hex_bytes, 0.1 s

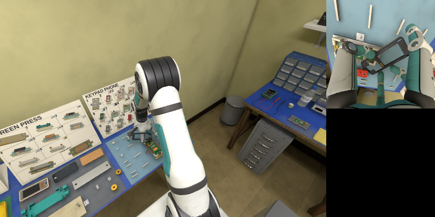R -113 784 590, 0 100 0, 0 0 100, 49, tips 0 -34 135, 89 -29 145, 18 26 134, -18 26 133, -99 -32 141. Base. Camera 850, 0 69 73, 100 0 0

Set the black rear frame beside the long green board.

7D87C37FF7FF7F95A8C8280080080080080080080D801803800800800800800800800800800
